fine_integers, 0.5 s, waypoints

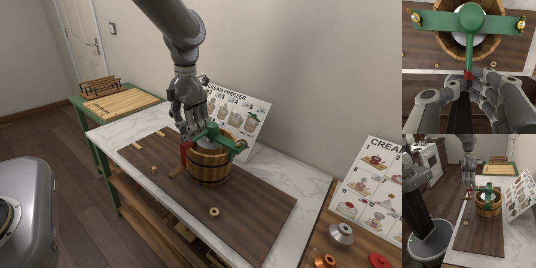R 523 143 284, 1 -4 -100, 29 -96 4, 10, tips 0 -17 175, 30 13 177, 0 16 178, -30 13 177. Base. Camera 274 -313 627, 46 69 -56, 85 -53 4
52288,14306,28361,30646,4512,47,1026,0,-1731,17498,3034,1294,17715,0,1625,17817,-3034,1273,17736,0,0,0

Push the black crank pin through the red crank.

52316,14319,27421,30652,4510,61,0,0,-1454,17412,3034,1271,17795,0,1150,17638,-3034,1256,17818,2,1,-4
